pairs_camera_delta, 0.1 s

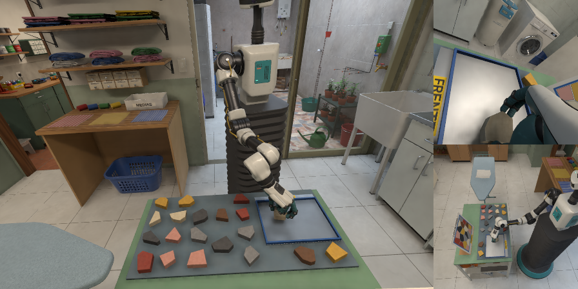R 249 259 772, 6 87 49, 85 21 -47, 45, tips 15 16 124, 24 77 125, 7 76 125, -10 42 56, -22 41 51. Base. Camera 674, -6 -87 -49

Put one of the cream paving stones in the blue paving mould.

position x=+1 y=+6 z=+3 rotation rx=-0.1 ry=+0.0 rz=+0.0 grip=-15 thumb thumb_x=+1 thumb_y=+12 thumb_z=-2 index index_x=-1 index_y=-7 index_z=-1 middle middle_x=+0 middle_y=-6 middle_z=-1 ring ring_x=+0 ring_y=+0 ring_z=+0 little little_x=+1 little_y=-1 little_z=+0 | base forward=+0 left=+0 turn_left=+0.0
